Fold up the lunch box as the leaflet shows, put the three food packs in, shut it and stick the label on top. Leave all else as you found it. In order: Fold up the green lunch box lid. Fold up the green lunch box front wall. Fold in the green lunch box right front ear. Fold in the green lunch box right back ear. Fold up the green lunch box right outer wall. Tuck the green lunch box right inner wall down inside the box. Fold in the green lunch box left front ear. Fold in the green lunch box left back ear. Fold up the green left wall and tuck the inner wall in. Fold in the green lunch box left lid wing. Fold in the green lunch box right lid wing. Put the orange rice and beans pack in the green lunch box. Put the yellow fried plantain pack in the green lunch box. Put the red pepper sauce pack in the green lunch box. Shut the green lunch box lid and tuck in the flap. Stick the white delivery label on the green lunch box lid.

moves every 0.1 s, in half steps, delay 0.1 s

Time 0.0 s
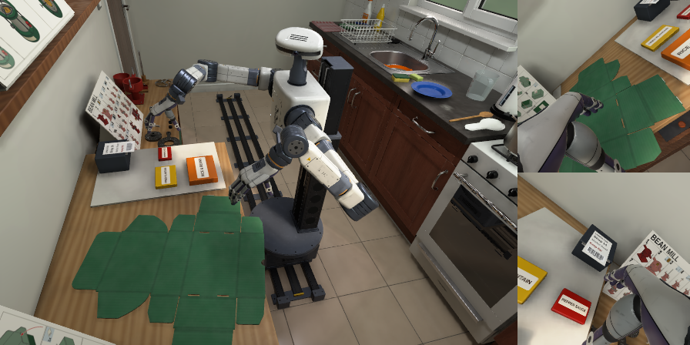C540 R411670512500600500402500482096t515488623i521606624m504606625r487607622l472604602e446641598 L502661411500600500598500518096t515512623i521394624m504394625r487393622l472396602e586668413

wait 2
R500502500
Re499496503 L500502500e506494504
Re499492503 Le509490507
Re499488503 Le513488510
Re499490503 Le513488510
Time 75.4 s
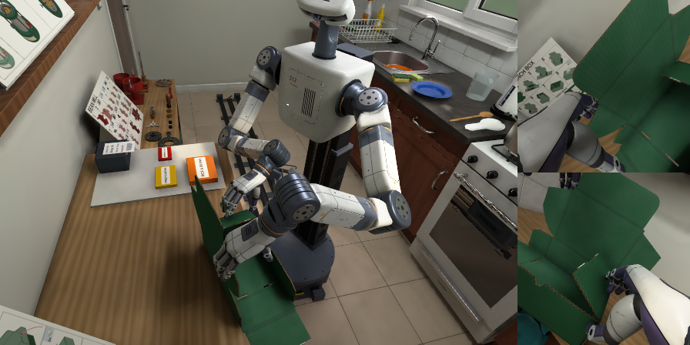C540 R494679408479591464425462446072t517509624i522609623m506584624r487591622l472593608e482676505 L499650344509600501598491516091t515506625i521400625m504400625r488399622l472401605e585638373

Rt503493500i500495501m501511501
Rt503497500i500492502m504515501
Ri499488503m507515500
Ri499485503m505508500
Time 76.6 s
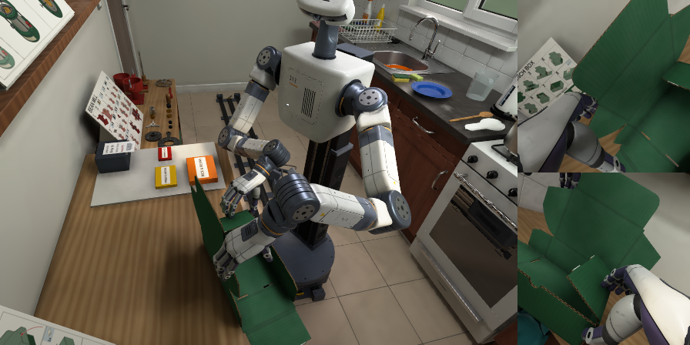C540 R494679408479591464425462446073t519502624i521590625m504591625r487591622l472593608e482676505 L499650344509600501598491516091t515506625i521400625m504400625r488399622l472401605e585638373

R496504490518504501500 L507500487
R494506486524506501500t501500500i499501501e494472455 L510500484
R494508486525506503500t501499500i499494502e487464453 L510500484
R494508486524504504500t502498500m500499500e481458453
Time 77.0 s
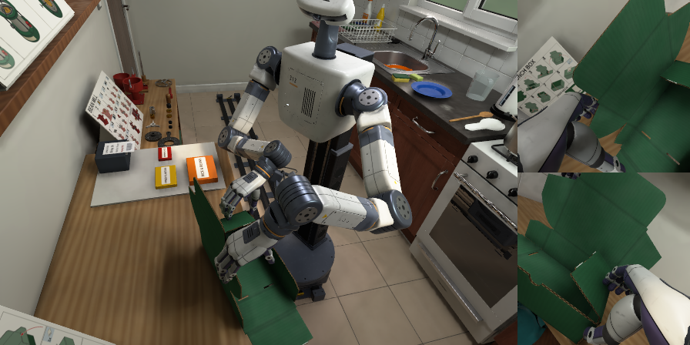C540 R494680407477594476424467444075t518504624i521595624m504591625r487591622l472593608e481671497 L501650342509600501598491516091t515506625i521400625m504400625r488399622l472401605e586637373

R497508486523502503500i500493502e483458458
R501508482521498501500t502499500i500493502m500499501e489462460
R504508479520496500500t502501501i501493502m500501502e494468466 L499502499
R504506484513496499500t502503501
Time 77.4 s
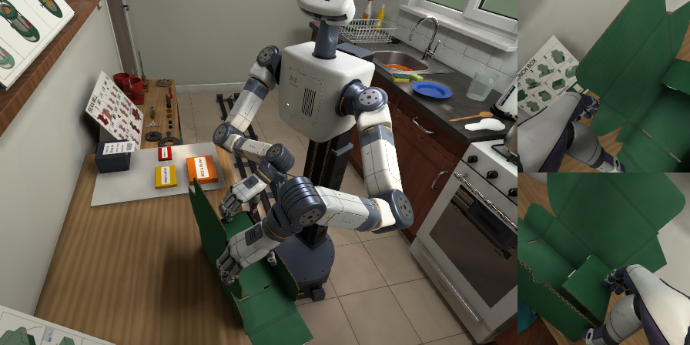C540 R493680405474596489424473441074t519501624i520590626m504590625r487591622l472593608e478664491 L501649341509600501598491516091t515506625i521400625m504400625r488399622l472401605e586637373

R501506493t501505501i502498499m501501502
Rt500507500i502506498m502500501
hold
Rt498501499i499505499m501498498
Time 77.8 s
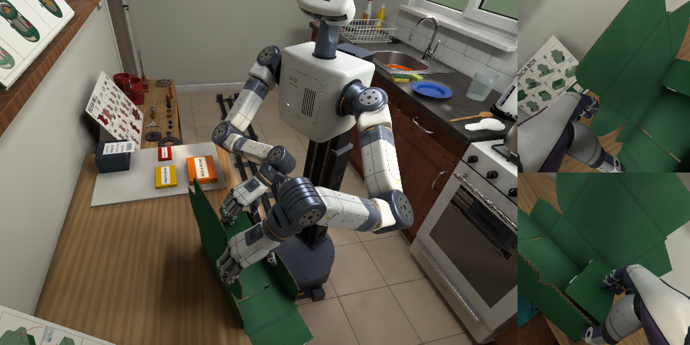C540 R494680404474596493425476439073t520502625i522587626m504592626r487591622l472593608e478662488 L501649341509600501598491516091t515506625i521400625m504400625r488399622l472401605e586637373

R499506496500498497500t497499499i498500500 L500502497
R499504490499490487500t497499499m501497498e480494509 L503502497500498500500
R500498486497480477500t497499500m501495499e463484514 L508500497500494500500
R501496487499476473500m501494500e455476514 L511500497500492500500
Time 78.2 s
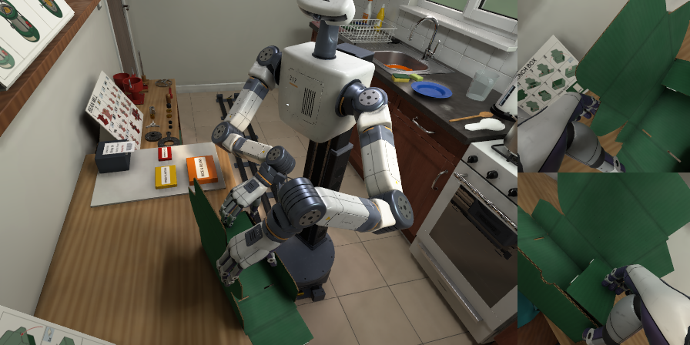C540 R494681403477597492426477437075t518502624i521591625m504592624r487591622l472593608e477662488 L502650341509600501598491516091t515506625i521400625m504400625r488399622l472401605e586637373

R501494490503476472500t501501501m500495502e456474513 L511502497500492500500
R504494493507474473500e466480511 L511504494500492500500
R506492494510472476500t504503501m499503502e476486510 L511502494500494500500
R504492496513472484500t505504501m499507502
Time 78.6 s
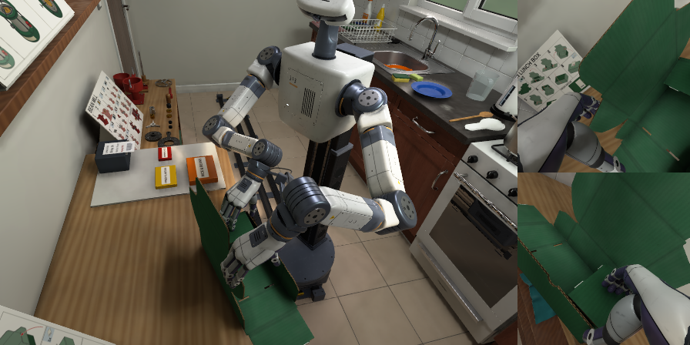C540 R495680401496600492435491425073t518501624i521591625m504587625r487591622l472593608e469657491 L504650340509600501597491522091t515506625i521400625m504400625r488399622l472401605e589637373

R499494496517470491500t502501500m499510501
R496496496518470496500t499500500m500510500 Li501500500
R494498497516470499500m501507499
R493500499507468501500m502501499
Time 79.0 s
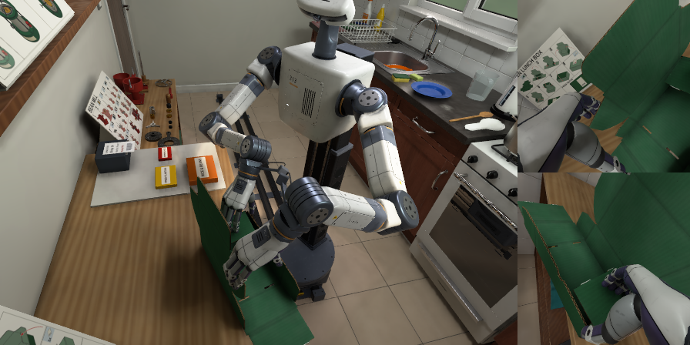C540 R495678400504600505454506412075t520503625i521591625m503597626r487591622l472593608e465652490 L505650340509600501597491523091t515506625i521400625m504400625r488399622l472401605e590637373

R490504501500466503500t499499500m502494499
R490506504493466501500 Li499500500
R490506504490466501500
R487508504489466503500
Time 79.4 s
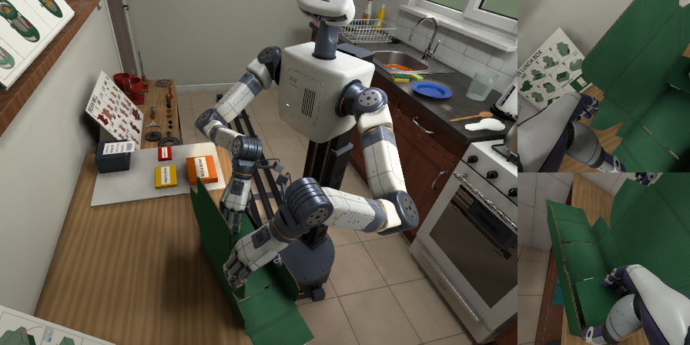C540 R494679401501600504476505403075t520502625i521591625m505593625r487591622l472593608e461652495 L505650340509600502597491523091t515506625i521400625m504400625r488399622l472401605e590637373

R487508504489468503500t498501499
R492510503493480501500t496503499m501499499
Rt494505499
Rt492507500
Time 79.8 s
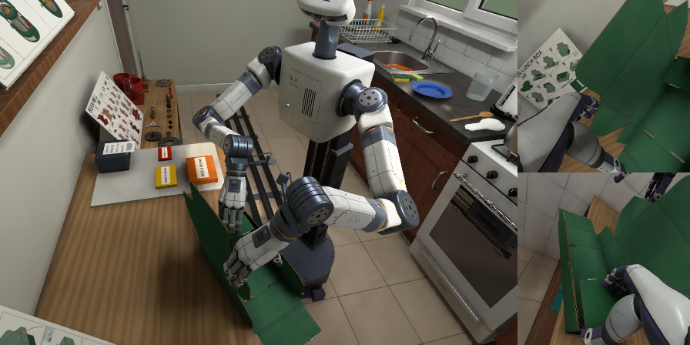C540 R492678401499600499493499400076t522500624i521591625m505592624r487591622l472593608e459652498 L505650340509600501597491523091t515506625i521400625m504400625r488399622l472401605e590637373

Rt490508500m500498499
Rt492506501i501499500m500498500
R494510497499498501500t495505502
R490510496499488501500t499503502i502498500 L500502500
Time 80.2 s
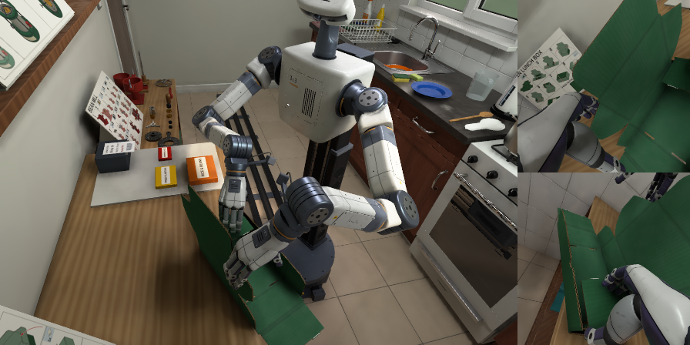C540 R492678401500600499494499400072t516504624i521591625m506590623r487591622l472593608e459652498 L505650340509600501597491523091t515506625i521400625m504400625r488399622l472401605e590637373

R484512496500480500500t502503502 L501502501
R480512494499476499500t505502501 L503502500
R480514494499478499500t504503500 L503502500
R484514496499486501500 Li501500500
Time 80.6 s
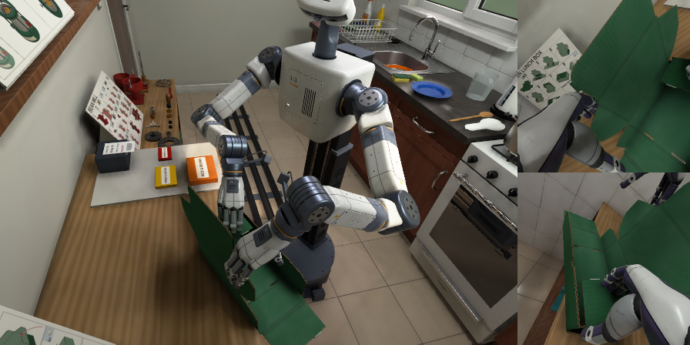C540 R490678400500600499508499400073t522501625i522590625m506589624r487591622l472593608e457650499 L506650340508600501597491523091t515506625i521400625m504400625r488399622l472401605e591638373

R493512499499494501500
R496512499
hold
hold
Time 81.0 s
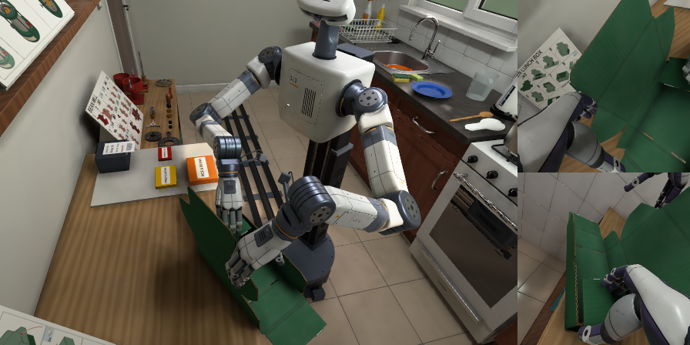C540 R490678400500600499512499401074t526501625i523589625m506589624r487591622l472593608e456650499 L506650341509600502597491523091t515506625i521400625m504400625r488399622l472401605e591638373

hold
R496506496513498501500
R494502494524494504500
R493500493521484504500t491501500i498501500 L497502497i500501501
R490500496510476501500t491500499i496502500
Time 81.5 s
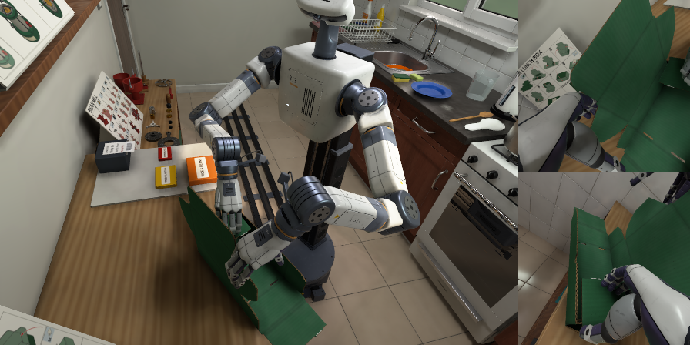C540 R489678400498600509515509402071t523504625i523590625m506589623r487591622l472593608e457647496 L506650340509600502597491523091t515506625i521400625m504400625r488399622l472401605e591638373

R487504501496476499500t496499499i495503500 Li500501500
R487508504483480497500t500499499i496502500e487510530
R490512504476488493500t503499500i499500500
R493512501475492492500i502499500 Li500499500
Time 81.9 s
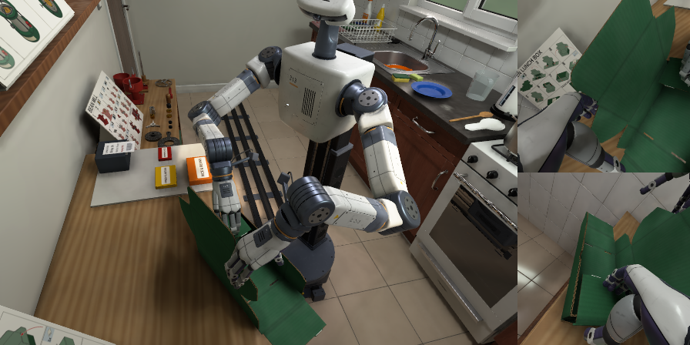C540 R487679400498600503531504405073t518503624i518593625m506589623r487591622l472593608e456646496 L505650340509600502597491523091t515506625i521401626m504400625r488399622l472401605e590638373

R497510500483498494500i503498500
hold
hold
hold
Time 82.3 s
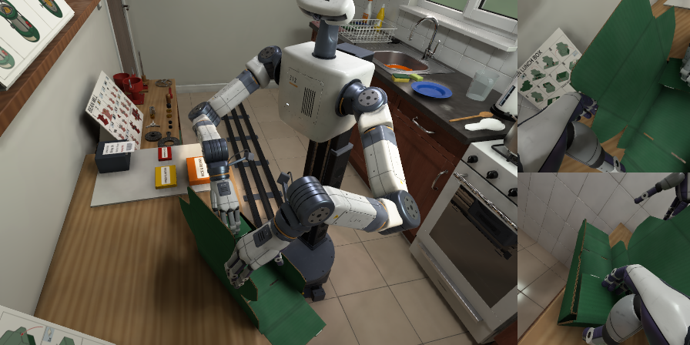C540 R487680400502600493533493406072t519502624i521591625m506589623r487591622l472593608e455650503 L505650340509600502597491523091t515506625i521400626m504400625r488399622l472401605e591637373

R496506496497492497500t496513500i500488500m498488502r500488500l500489501
R493510493494482497500l500488501
R491518489493478496500t496512500i500488500m498488502r500488500l500487501
R494524489493478496500t499497500i500494500m499489500r500490500l500495500
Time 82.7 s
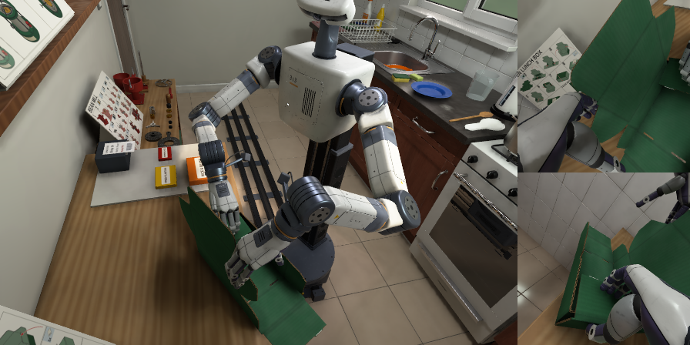C540 R486682398504599490542489410054t516511625i521579625m505581626r487580622l472581609e455650503 L505650341509600501597491523091t515506625i521400626m504400625r488399622l472401605e591637373

R493528487493478496500t500511499i500496499m500499499r500497500
R490526490494478497500t502525496i500490498m500498498
R487526493496478499500t502531494i500487498m500496499r500498500l500497500
R490524499500478500500t501522496m500491499r500496500l500496500
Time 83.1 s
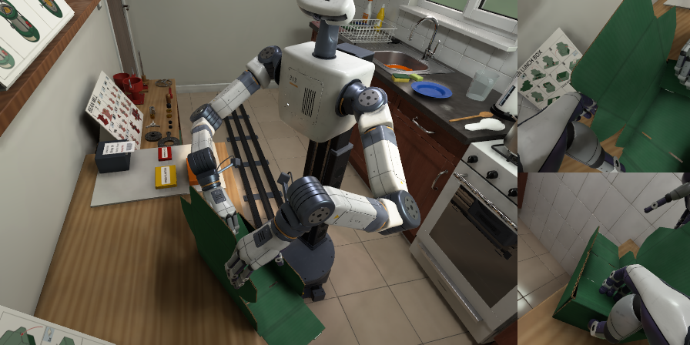C540 R484686396508599487555485418036t517523623i521573625m504576624r487576622l472578609e457652502 L505650340509600501597491523091t515506625i521400626m504400625r488399622l472401605e591637373

R492522500503482503500t499515497i500485498m500492500r500492500l500493500
R493520501507488504500t498511497i499483496m500493499r500492500l500492500
R494516503510494507500t498512497i499485496m500494499r500493500l500493500
R494514503511498508500t498508499i500492499m500496500r500494500l500494500
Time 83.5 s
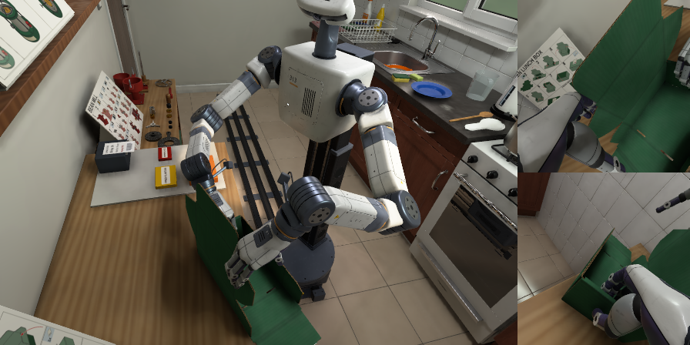C540 R483689397507599491562488422018t517533622i521564624m504567624r487568622l472570609e457651500 L506650340508600502597491523091t515506625i521400626m504400625r488399622l472401605e591637373

R493514504510500510500t498502501i500496500m500499501l500496500
R492516506510500507500t498497501i500497500m500501501 Li500500499
R493516504509500506500t498495501i500498500m500502501
R496510501t499496501i500499500
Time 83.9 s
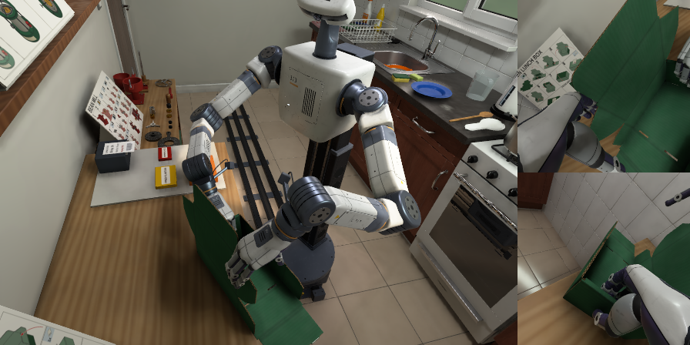C540 R481691398502600498563497422021t515529623i521565625m504566624r487564622l472565609e457649497 L505650340509600502597491523091t515506625i521400625m504400625r488399622l472401605e591638373

Ri500498500m500500501l500498500
Li500500501
Rt501501500i500499500r500499500l500497500
R499502499503500503500t501506499i500497500m500498500r500498499
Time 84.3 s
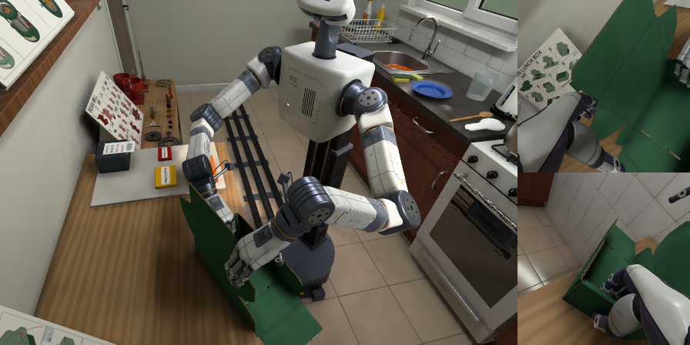C540 R481691398501600498563498422024t514527624i521564625m504566625r487564622l472564609e457649497 L505650340509600502597491523092t515506625i521399625m504400625r488399622l472401605e591637373

R494506492511500508500t502517495i500491497m500495498r500497499
R491508486518502515500t503529489i499484495m500492497r501495499
R491508486520504517500t504533486i499482493m500492496r501496499
R490508490517504514500t504534486i499482494m500492498l501499500
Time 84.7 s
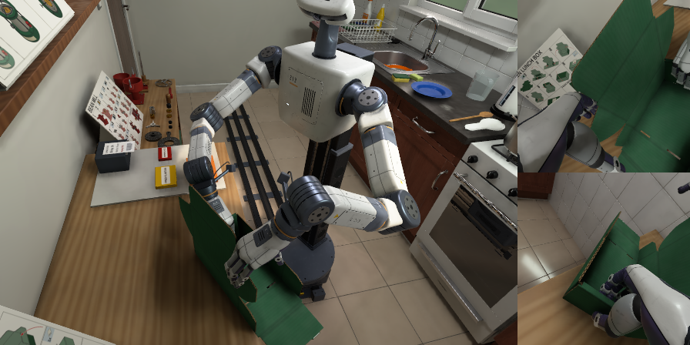C540 R480692397494600506562509422019t515529624i521562624m504564624r488562621l472562609e458646493 L505650341509600501597491523091t515506625i521400626m504400625r488399622l472401605e591637373

Rt504535485r500496499
R493506499506502503500
R494504503t505536484i499485495r500497499 Li500500499
R494504503
